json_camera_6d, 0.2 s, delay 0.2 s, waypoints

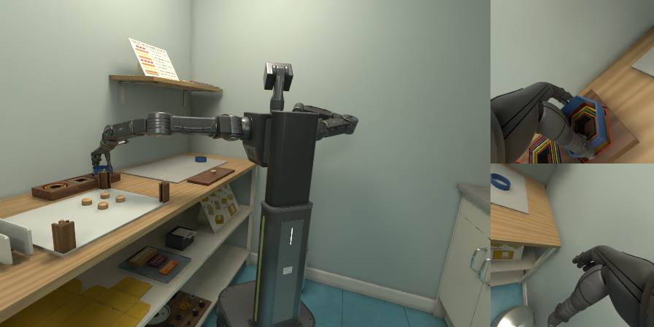R 258 -170 1676, -6 97 21, -40 -22 89, 81, tips 13 -10 103, 18 89 104, 3 90 105, -11 90 102, -24 88 86. L -693 16 1267, -7 97 23, 93 15 -35, 76, tips 12 5 105, 20 -84 106, 5 -83 105, -8 -35 47, -18 -35 43. Base. Camera 406, 6 -97 -22
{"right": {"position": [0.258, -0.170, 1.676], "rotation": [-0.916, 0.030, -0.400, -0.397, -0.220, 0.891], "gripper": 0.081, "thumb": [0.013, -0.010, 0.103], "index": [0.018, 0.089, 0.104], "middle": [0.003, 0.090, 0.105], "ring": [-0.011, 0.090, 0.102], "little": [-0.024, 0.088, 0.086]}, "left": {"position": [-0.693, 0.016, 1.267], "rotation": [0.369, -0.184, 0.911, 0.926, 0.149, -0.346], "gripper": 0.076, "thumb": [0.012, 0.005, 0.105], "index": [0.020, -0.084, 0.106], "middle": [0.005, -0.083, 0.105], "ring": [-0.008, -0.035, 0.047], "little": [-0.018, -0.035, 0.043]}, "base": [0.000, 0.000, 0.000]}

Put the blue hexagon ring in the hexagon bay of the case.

{"right": {"position": [0.259, -0.170, 1.677], "rotation": [-0.916, 0.029, -0.400, -0.397, -0.221, 0.891], "gripper": 0.081, "thumb": [0.013, -0.010, 0.103], "index": [0.018, 0.089, 0.104], "middle": [0.003, 0.090, 0.105], "ring": [-0.011, 0.090, 0.102], "little": [-0.024, 0.088, 0.086]}, "left": {"position": [-0.694, 0.017, 1.265], "rotation": [0.367, -0.183, 0.912, 0.927, 0.148, -0.344], "gripper": 0.062, "thumb": [0.012, -0.009, 0.107], "index": [0.020, -0.080, 0.107], "middle": [0.005, -0.074, 0.105], "ring": [-0.008, -0.034, 0.047], "little": [-0.018, -0.034, 0.044]}, "base": [0.000, 0.000, 0.001]}
